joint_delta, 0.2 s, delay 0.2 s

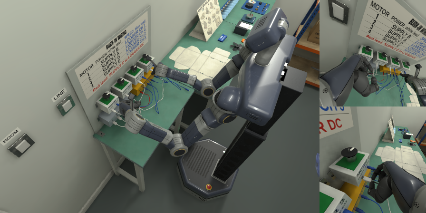R joints -42 47 20 62 -61 -92 117, 615 -68 200, 54 1 -84, 1 -100 0, 2, tips 18 34 107, 19 55 109, 6 45 63, -10 43 56, -22 42 51. L joints 49 45 -9 92 67 -105 39, 497 314 371, 9 -87 -49, -94 -24 26, 11, tips 17 -29 106, 17 -65 108, 7 -44 74, -10 -40 66, -22 -39 60. Torso joints 668. Base. Camera 72 810 1216, 28 -51 -81, -86 -51 2

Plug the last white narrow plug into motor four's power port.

R504509500484498501506498t502513493i502488492m500500500r500500500l500500500 L499500499499499501500501t500500500i500500500m500500499r500500500l500500500 B500500500
